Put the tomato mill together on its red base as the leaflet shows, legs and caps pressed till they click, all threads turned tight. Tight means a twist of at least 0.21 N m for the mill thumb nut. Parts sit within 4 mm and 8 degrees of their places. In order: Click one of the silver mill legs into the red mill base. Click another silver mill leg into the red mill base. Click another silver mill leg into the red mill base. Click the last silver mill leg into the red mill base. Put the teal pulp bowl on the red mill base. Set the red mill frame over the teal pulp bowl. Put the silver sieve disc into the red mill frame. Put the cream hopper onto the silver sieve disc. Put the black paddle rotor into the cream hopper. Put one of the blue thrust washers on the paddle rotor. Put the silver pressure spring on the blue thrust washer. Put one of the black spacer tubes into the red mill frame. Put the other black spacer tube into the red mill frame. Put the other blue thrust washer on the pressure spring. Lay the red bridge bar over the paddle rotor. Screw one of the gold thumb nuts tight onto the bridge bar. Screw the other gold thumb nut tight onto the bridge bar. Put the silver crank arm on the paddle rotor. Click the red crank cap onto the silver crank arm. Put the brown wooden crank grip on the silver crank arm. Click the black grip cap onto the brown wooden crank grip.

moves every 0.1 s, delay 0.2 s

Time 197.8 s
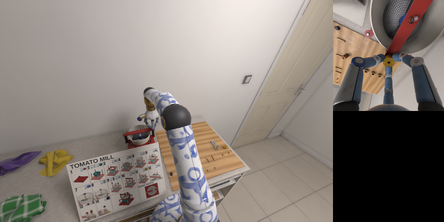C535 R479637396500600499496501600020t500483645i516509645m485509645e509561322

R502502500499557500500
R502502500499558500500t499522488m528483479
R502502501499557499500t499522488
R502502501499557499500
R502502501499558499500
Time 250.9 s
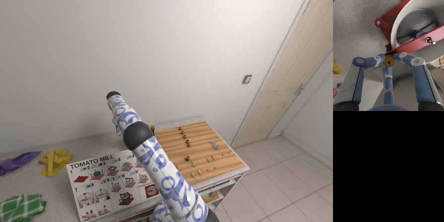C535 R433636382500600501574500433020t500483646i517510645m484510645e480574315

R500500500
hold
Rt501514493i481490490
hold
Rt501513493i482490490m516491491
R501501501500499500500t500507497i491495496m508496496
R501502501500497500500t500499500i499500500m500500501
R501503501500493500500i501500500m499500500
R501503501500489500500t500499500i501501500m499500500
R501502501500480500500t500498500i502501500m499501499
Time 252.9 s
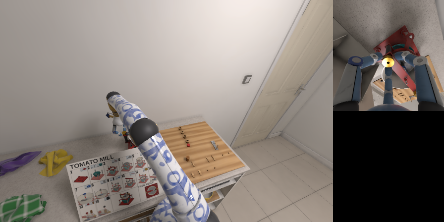C535 R433637382501600501558499581034t500475647i522512646m478512646e485573320

R500499500500440501500
R500499500500440500500
R500499499500440500500
R500499500500441500500
R500499500500441501500
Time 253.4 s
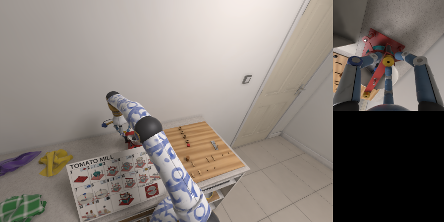C535 R433637382501600501454500589035t500474647i522512646m477513646e488573322

R500500500500440501500
R500499500500440500500
R500499499500440500500
R500499500500440500500
R500499500500440501500
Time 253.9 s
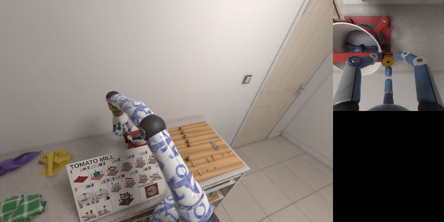C535 R433637382501600501400501500035t500474647i522512646m477513646e491574325

R500499500500441501500
R500499499500440500500
R500499500501440500500
R500499500501440501500i500501500
R501499500500440500500
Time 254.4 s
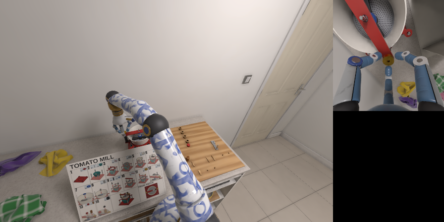C535 R433636382501600500455501411035t500474647i522512646m477513646e494575328

R500499500500440500500
R499499500500441500500
R500500499500456501500
R500500500500479501500
hold
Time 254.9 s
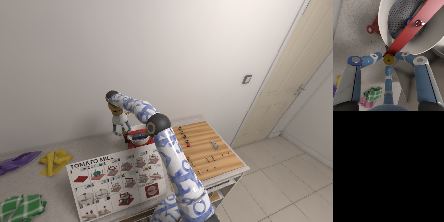C535 R433636382501600500557499418036t500474647i522513646m477513646e496576330

hold
Rt500501500
R501500500500502500500t500505500i497497500m504498500
R501500500500504500500t500505500
R501500500500508500500t500505500i496498500m504498500
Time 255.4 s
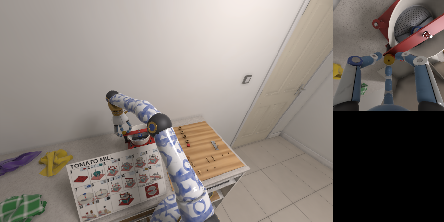C535 R433636382501600500565500424035t500475647i522513646m477513646e496576331

R500500500500513500500i496498500m504498500
R500500500500524499500t500507497i492495496m508495496
R500500500500536499500t500514493i484491491m516490491
R500500499500548500500t500511495i486493493m513492493
R500500499500555500500t500512494i484493492m514491492
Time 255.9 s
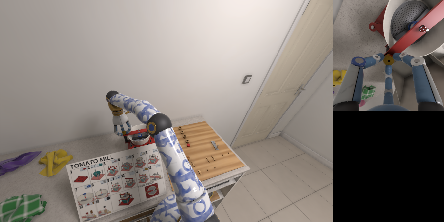C535 R433637383501600500540500408022t500481646i518509646m484510646e495576330

R500500499500559500500t500515493i479491489m518488489
R500500500500560500500t500517492i478491488m519487488
R500500500499560500500
R500500500499560499500t500516492i479492488
R500500500500560499500
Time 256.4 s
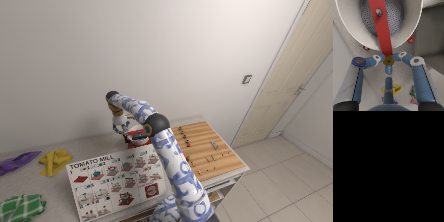C535 R433637383501600501442501418020t500482646i517508645m484510645e493574327

R500500500500560499500t500515493i480493489m518488489
R500500500500560500500
R500500500500560500500
R500500500500560500500
R500501501499560500500t500514493i481493490m517489490
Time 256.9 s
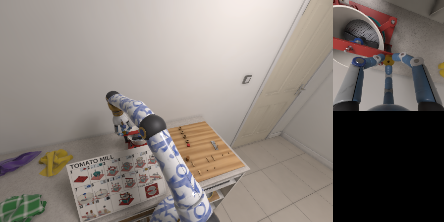C535 R433636382501600501401501515020t500482646i517508645m484510645e490573324

R500501501499560500500
R500501501500560499500
R500501501500560499500
R500501501500560500500
R501501501500560500500t500513493i481494490m516489490
